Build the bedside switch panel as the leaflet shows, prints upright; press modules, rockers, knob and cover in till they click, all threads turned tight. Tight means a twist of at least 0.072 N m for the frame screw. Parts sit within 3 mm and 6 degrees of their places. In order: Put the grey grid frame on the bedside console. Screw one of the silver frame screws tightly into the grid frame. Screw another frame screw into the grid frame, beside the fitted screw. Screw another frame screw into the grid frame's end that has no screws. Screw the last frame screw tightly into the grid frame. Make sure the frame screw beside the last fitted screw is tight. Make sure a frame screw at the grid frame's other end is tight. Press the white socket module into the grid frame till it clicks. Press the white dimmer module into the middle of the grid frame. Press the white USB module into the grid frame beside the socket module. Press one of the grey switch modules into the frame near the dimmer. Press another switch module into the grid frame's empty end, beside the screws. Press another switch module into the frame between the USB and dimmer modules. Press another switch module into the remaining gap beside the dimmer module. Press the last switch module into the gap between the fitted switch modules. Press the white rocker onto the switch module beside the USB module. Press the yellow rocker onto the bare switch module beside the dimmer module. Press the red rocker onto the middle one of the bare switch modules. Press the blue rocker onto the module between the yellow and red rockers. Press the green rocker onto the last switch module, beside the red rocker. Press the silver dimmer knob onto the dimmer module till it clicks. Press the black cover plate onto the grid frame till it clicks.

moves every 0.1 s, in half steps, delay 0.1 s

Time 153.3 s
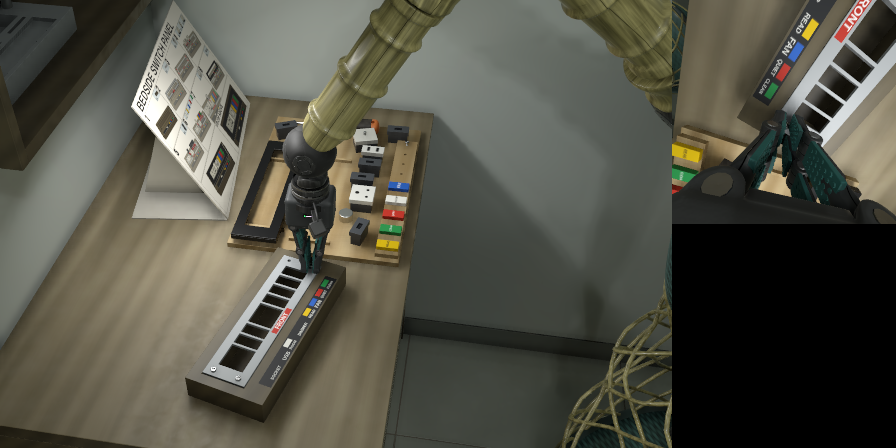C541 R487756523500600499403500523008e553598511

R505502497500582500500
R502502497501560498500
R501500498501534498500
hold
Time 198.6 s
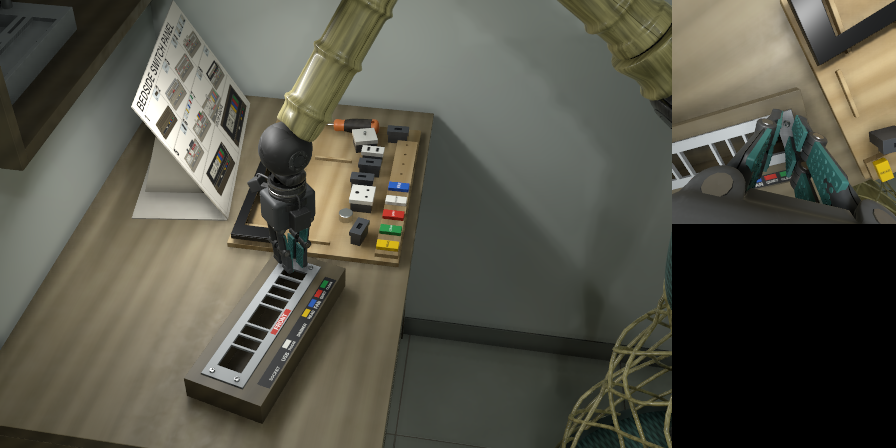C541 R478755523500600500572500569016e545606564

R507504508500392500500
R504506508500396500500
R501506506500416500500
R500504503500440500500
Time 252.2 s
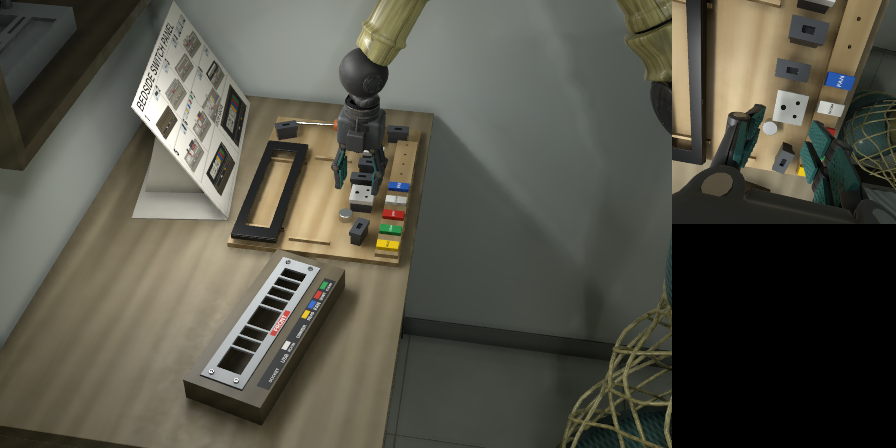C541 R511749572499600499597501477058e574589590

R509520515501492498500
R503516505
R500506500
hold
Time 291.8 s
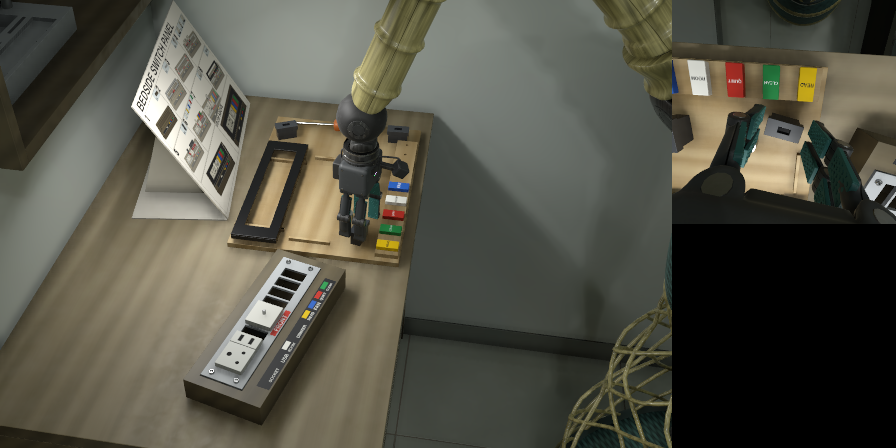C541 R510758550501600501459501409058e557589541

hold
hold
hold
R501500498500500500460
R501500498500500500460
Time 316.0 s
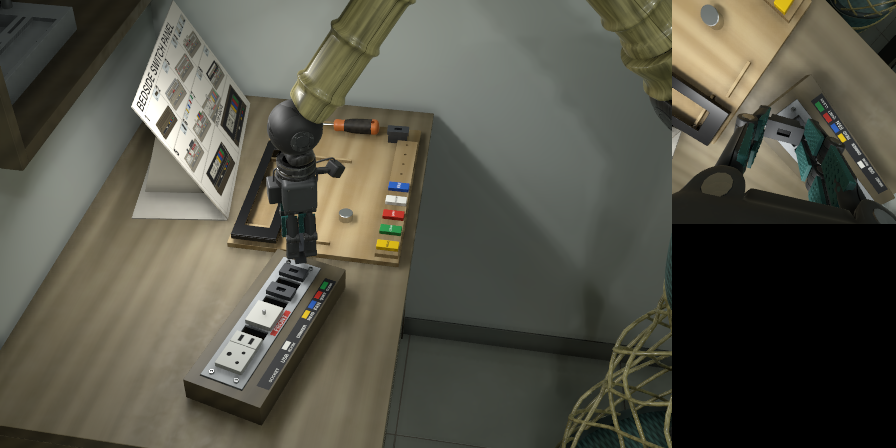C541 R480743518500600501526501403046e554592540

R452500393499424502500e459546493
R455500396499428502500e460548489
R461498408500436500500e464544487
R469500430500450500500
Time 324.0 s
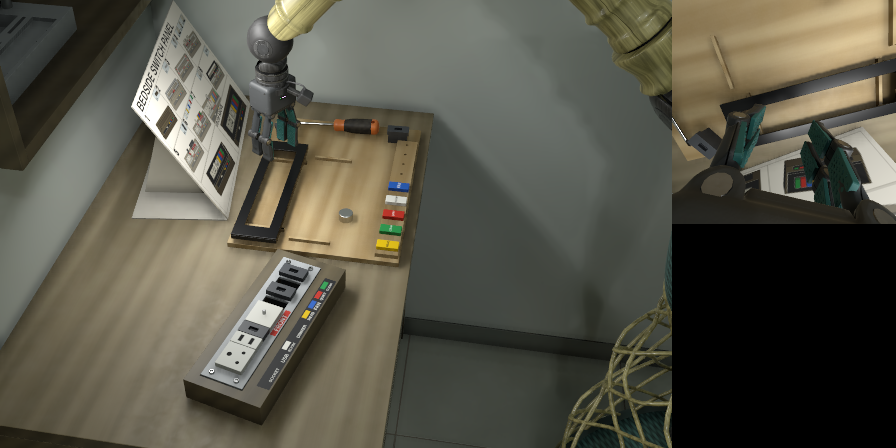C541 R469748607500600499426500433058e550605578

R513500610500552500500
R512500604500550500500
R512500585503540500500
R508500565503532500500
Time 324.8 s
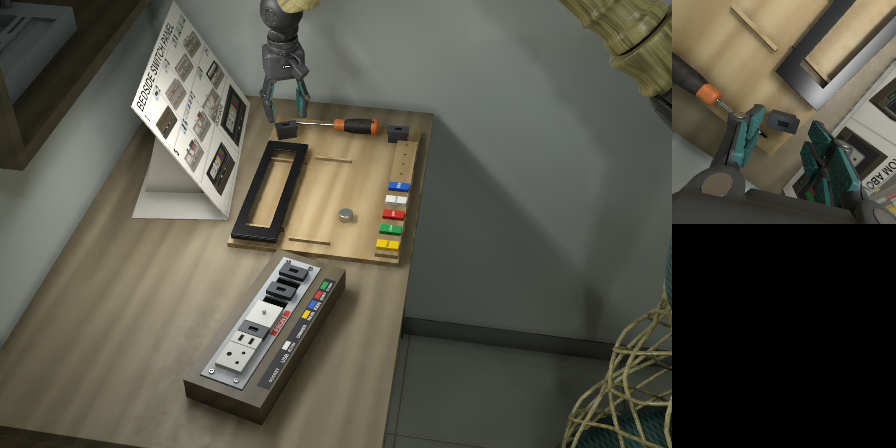C541 R473752636500600499403500475058e548613587

R502504497502500501500
R502498497
hold
hold
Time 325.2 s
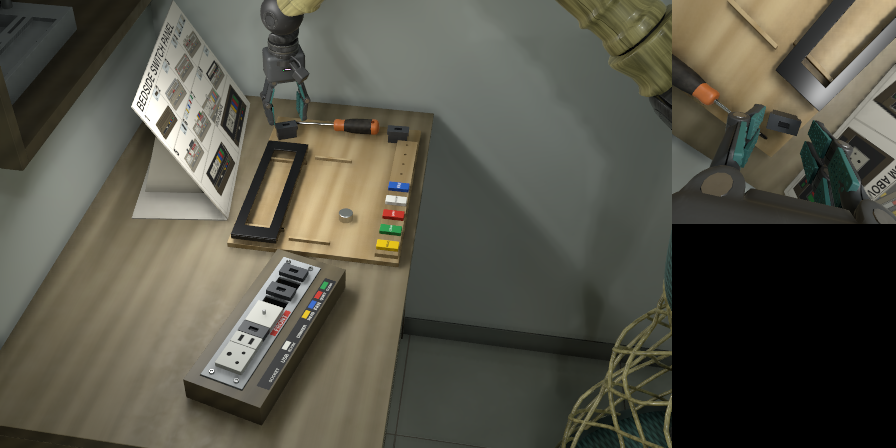C541 R473752635500600500403500475058e548613587

hold
hold
R501508498
R502514497500498500500
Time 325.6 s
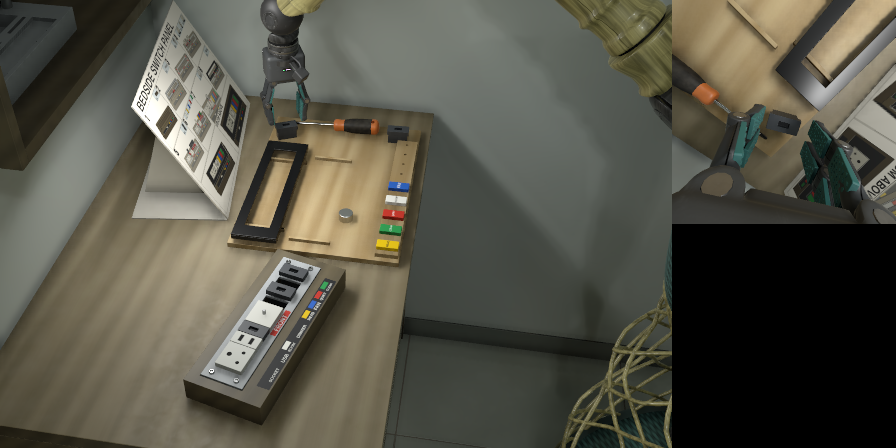C541 R473753635500600500403500475058e548613587

R501518498
R500518500
R501514498
R501508498
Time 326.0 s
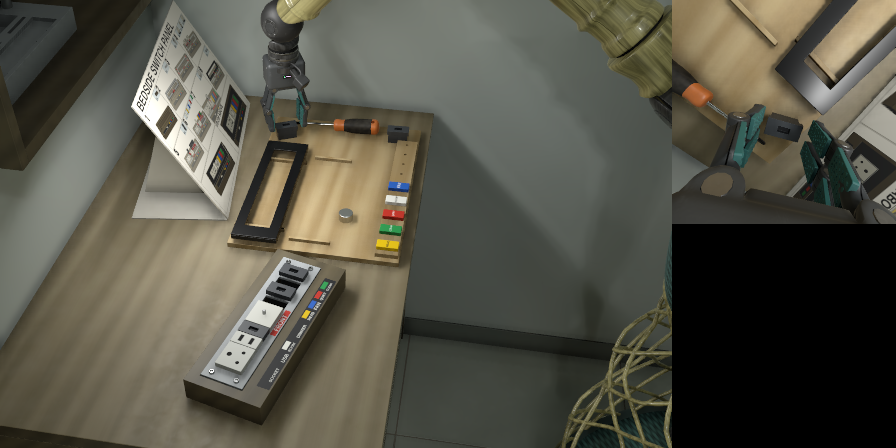C541 R473757635500600500404500474059e547616588

R501504498
R501502498
hold
R501500498
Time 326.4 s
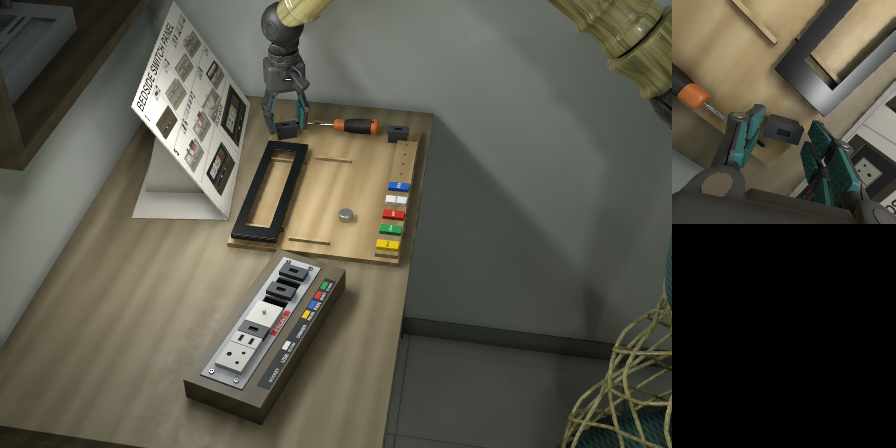C541 R473758635500600500404500474059e546617588

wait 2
R501498498500500500460
R501498498500500500460
R501498498500500500460
R500498500500500500490
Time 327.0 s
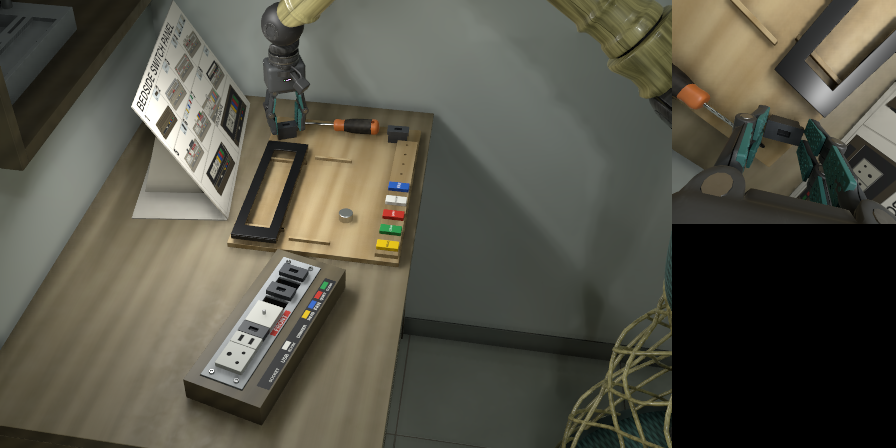C541 R473758635500600500404500474047e546617588

R500496500500500500490
R501490498500500500490
R501480498
R501462498
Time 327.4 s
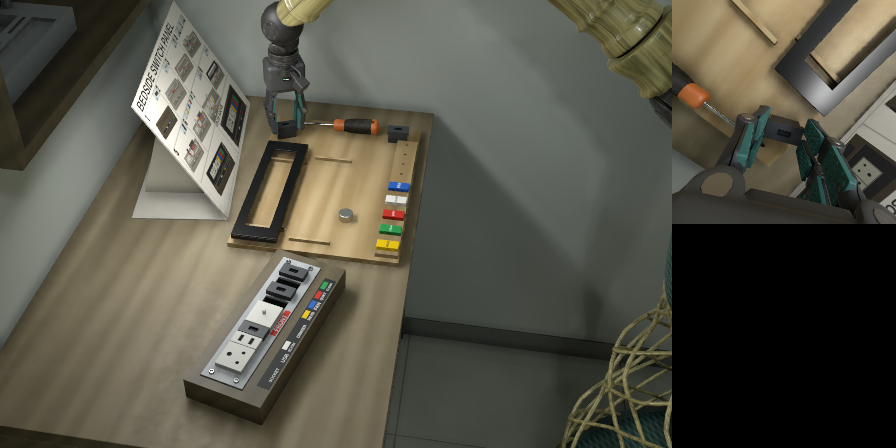C541 R473758635500600500404500474046e546616588

R502448497
R502440481501502498500
R501442463501506498500
R500460439500508500500e509464459
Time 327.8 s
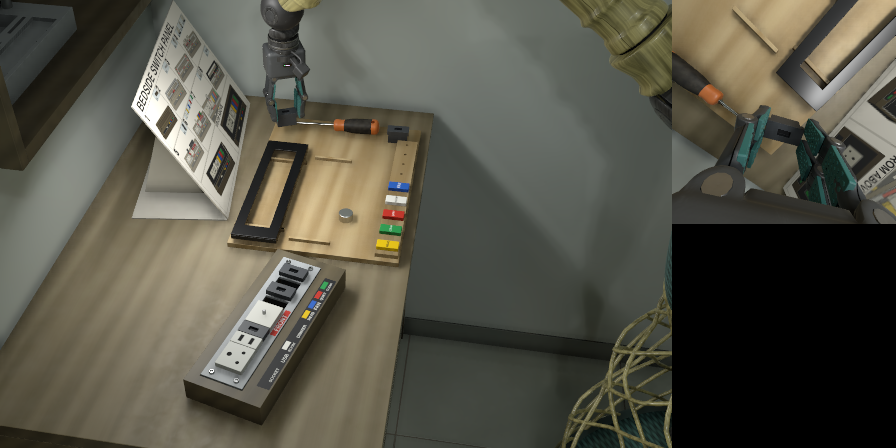C541 R473748634500600500403500474046e549610585

R500484419500512500500e501474450
R498496402500514500500
R498498386498516499500
R500498380498516499500
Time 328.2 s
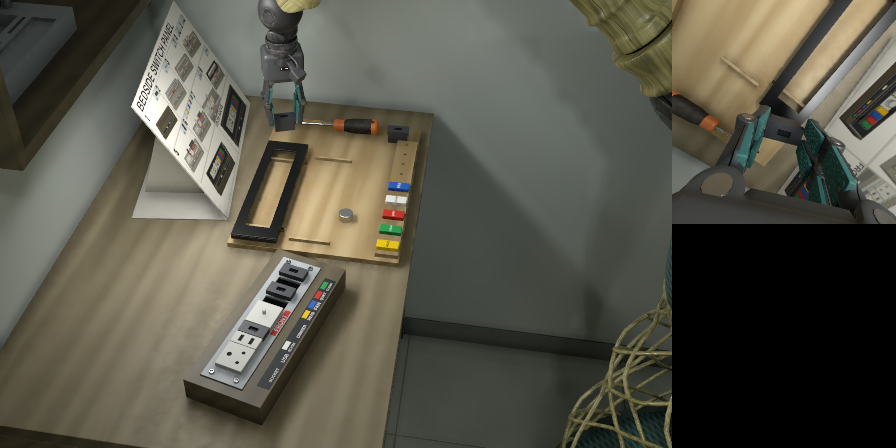C541 R472743614500600500401500484046e549602568

R502498382498516499500
R500498383500518500500
R499498385500518500500
R500498383498516499500
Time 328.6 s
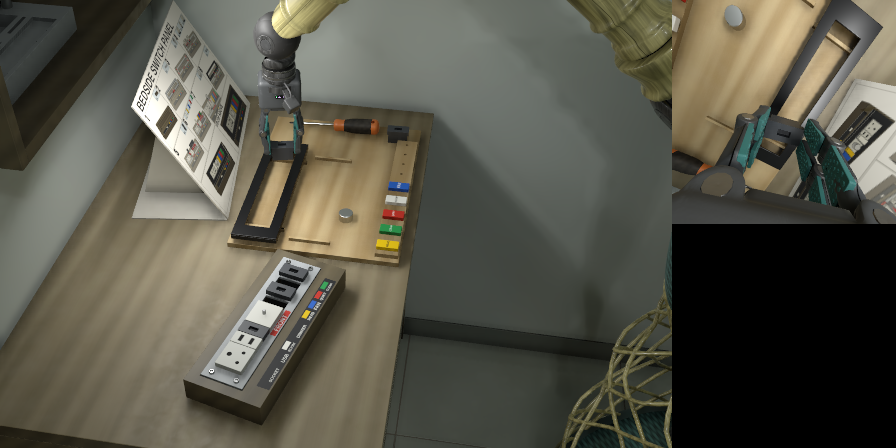C541 R472743588500600500400500498046e548599548

R499498385498516499500
R499500382497516500500
R500500383499516502500
R500498383500518500500
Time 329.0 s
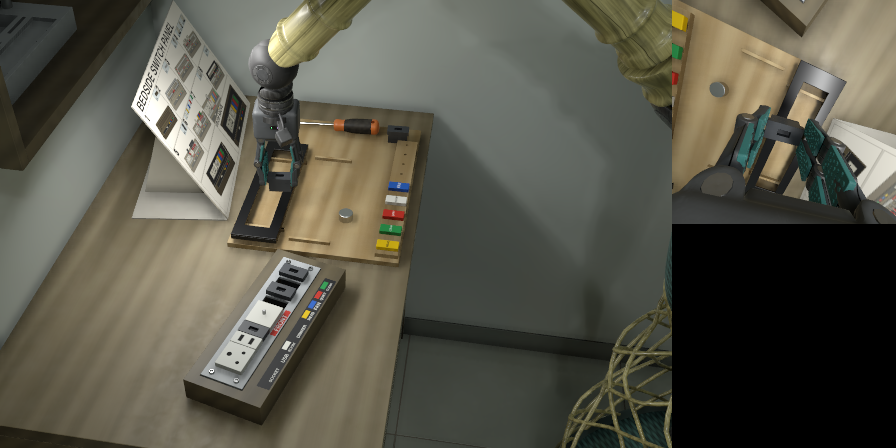C541 R472743566500600500400500509046e549598533

R499496385500518500500
R499498382498516499500
R500500383498516499500
R499500385499516502500
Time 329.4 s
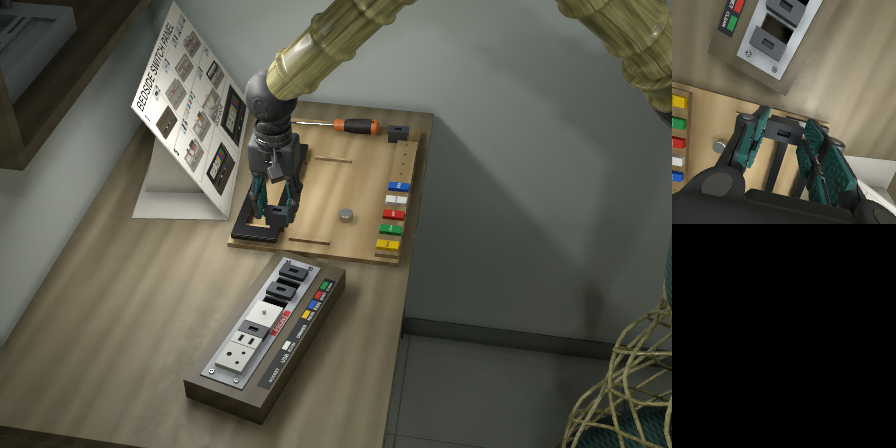C541 R471743537500600500403500523046e552599508

R499498385499516502500
R500498390498516499500
R501500399498516499500
R500500416500512500500
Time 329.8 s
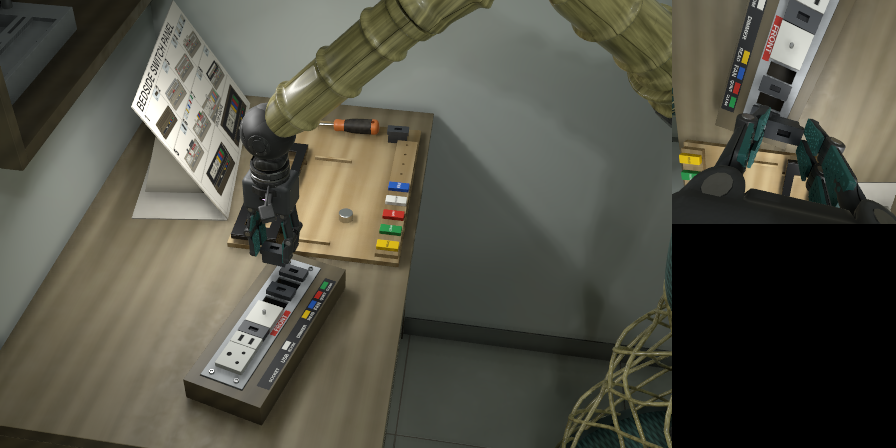C541 R471743515500600500406500534046e556602494

R500498436500508500500
R501498460497506500500
R500502480
R499512492
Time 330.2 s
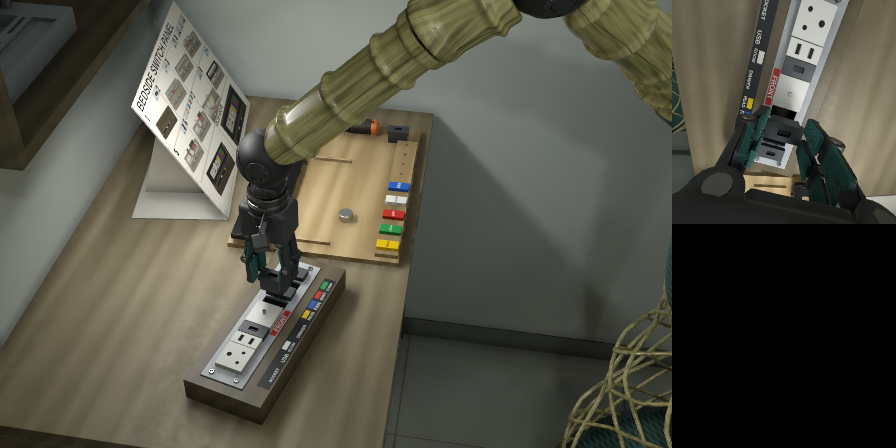C541 R471743500500600500409500541046e559604484

R500520497
R500518500
R500512500
hold
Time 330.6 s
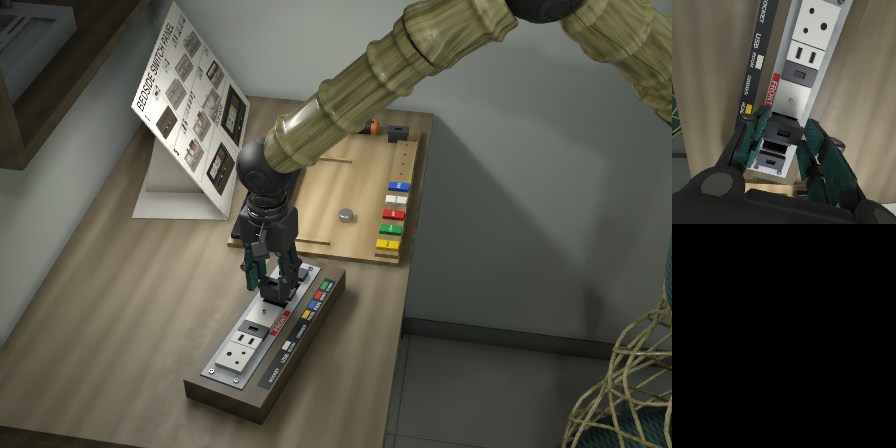C541 R471746499500600499409501541046e558606484

hold
hold
R502508501503500500500
R503516500
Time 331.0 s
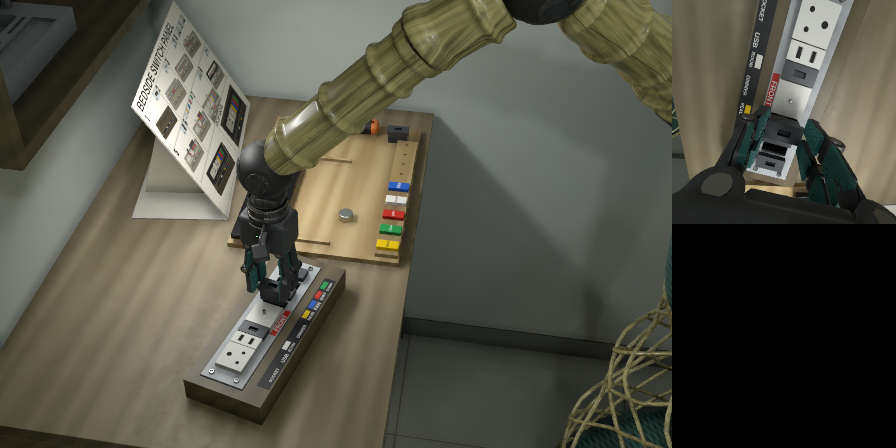C541 R471748499500600500409500541046e557607483

R501516498
R500508500
R502504501
R501506498
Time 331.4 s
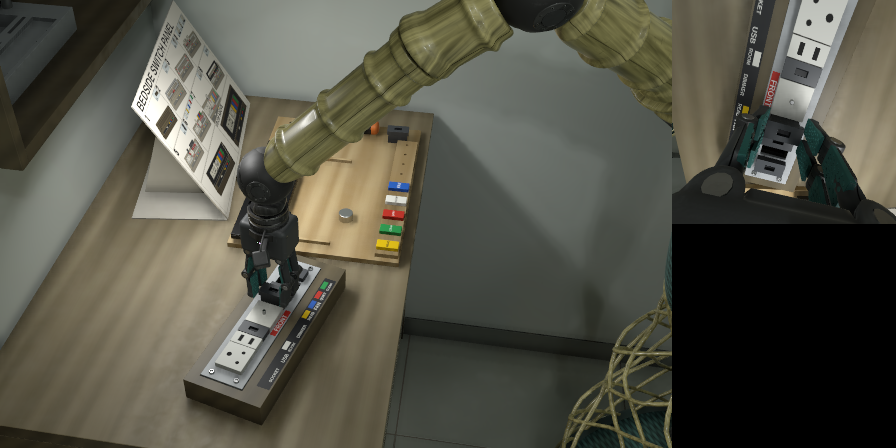C541 R471750499500600500409500541046e556608483

R501508498
R500508500
hold
hold
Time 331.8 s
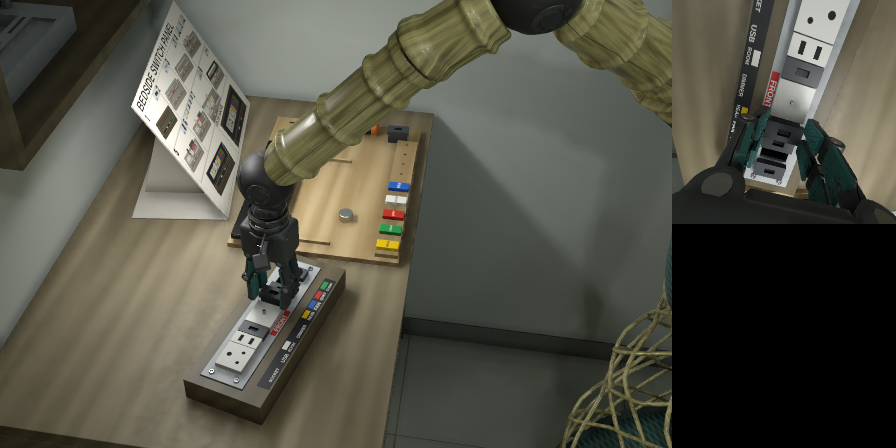C541 R471751499500600500409500541046e556609483

R501506498
R501510498
R500512500
R500512500
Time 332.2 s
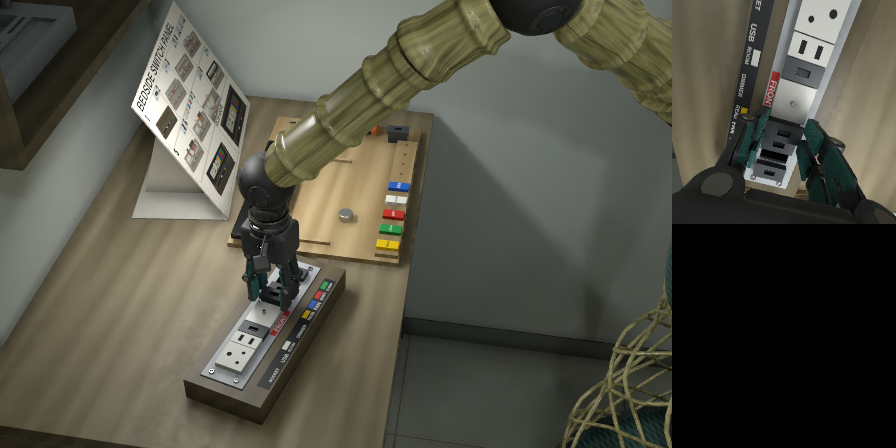C541 R471752499500600500409500541046e555609483

R500508500
hold
R500506500
hold
hold
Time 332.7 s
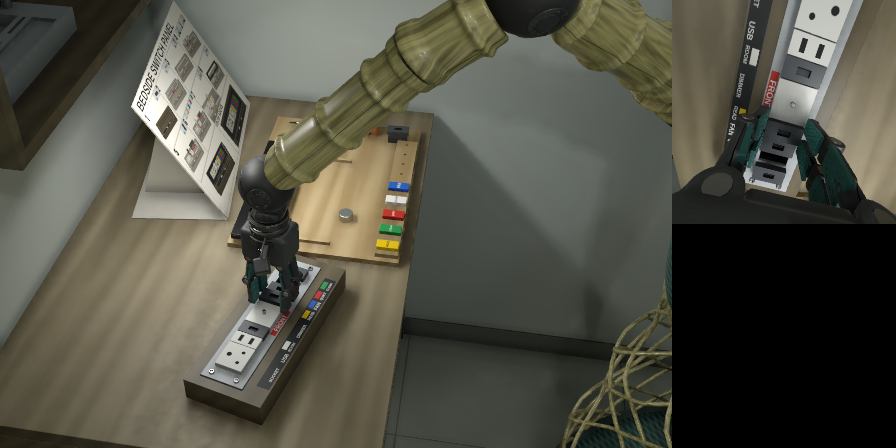C541 R471753499500600500409500541047e554610483

R500506500500502500512
hold
R500502500
hold
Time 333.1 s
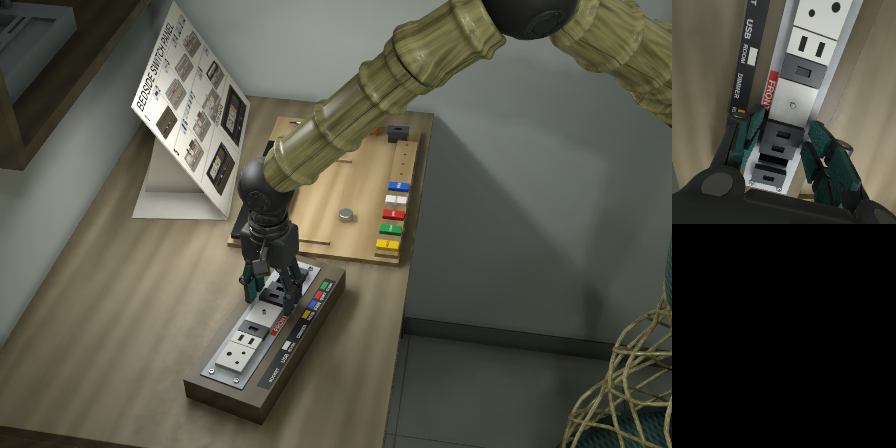C541 R471754499500600500409500542059e554611483

R503494500
R501488498
R501480498
R515482494
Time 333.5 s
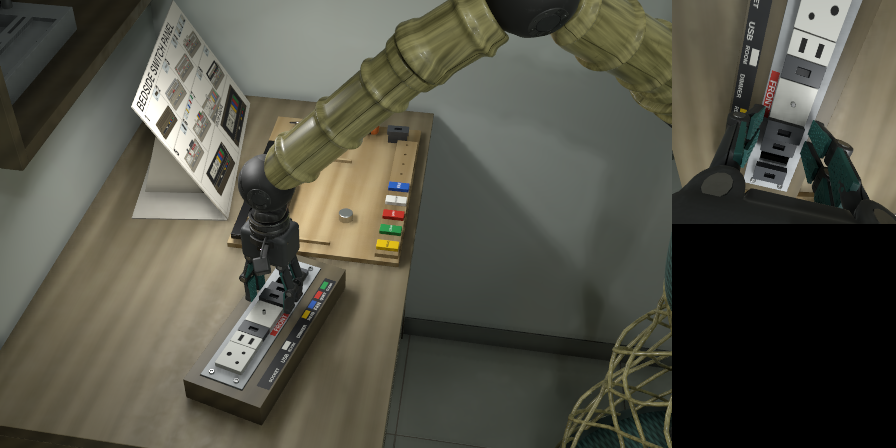C541 R471753499500600500409500542059e555610483

R527490488
R534500486
R532506485
R523518490
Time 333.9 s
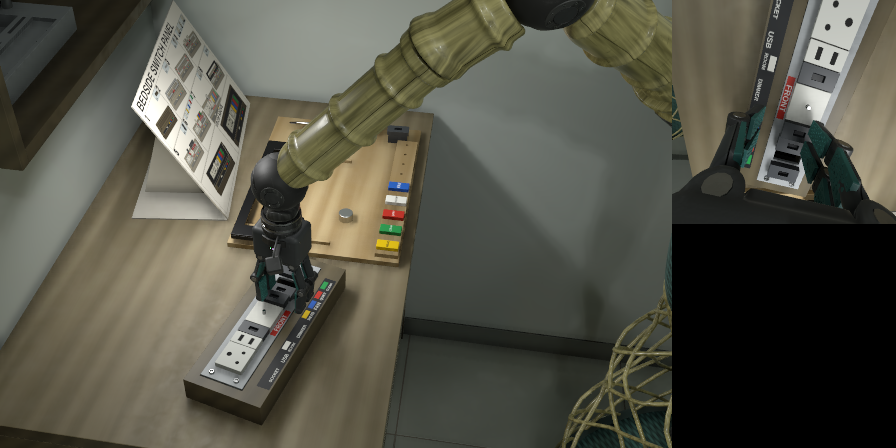C541 R477751497500600500409500542059e559607481

R510526497
R503528500
R503532500
R503526500
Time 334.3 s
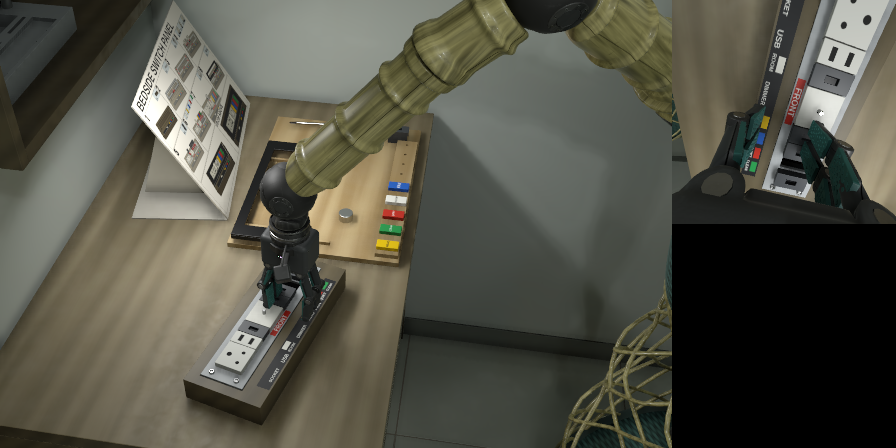C541 R478754496499600501409499542059e559607480

R504528498499500494500
hold
R507528498
hold
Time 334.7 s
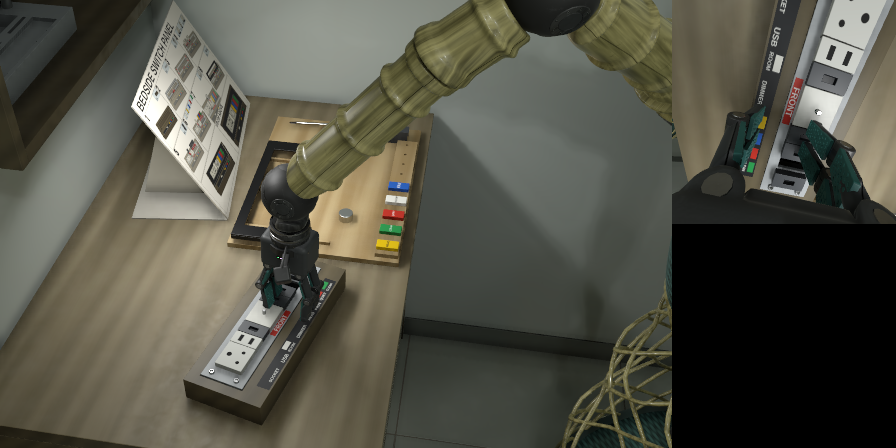C541 R478755496497600502409496542060e559608479

hold
R508510496
R508492496
R506478499
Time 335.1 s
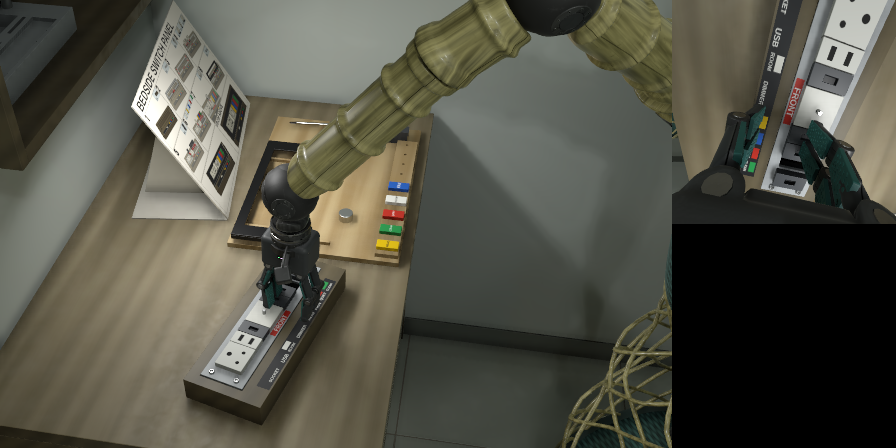C541 R479754496499600501409498542059e560607479

R502466504
R508472516
R514484534498498499500
R523494559500496500500
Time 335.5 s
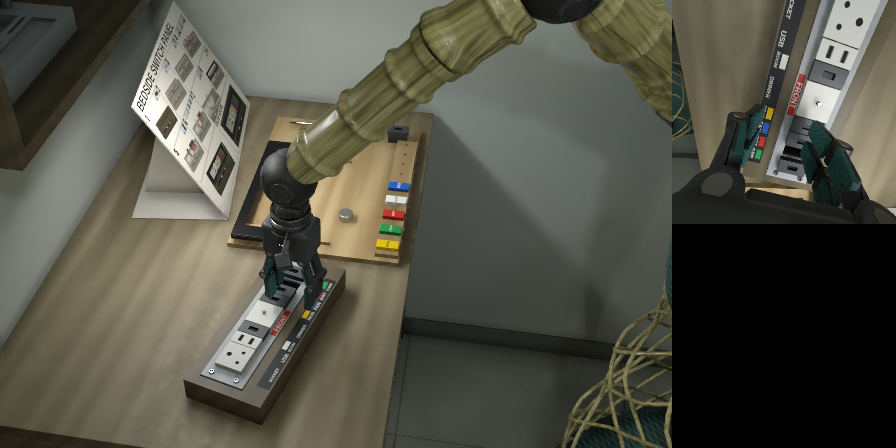C541 R481749499500600500409500541059e561603482

R531496580500494500500
R541498596500494500500
R544500609500494500500
R545502611501494498500
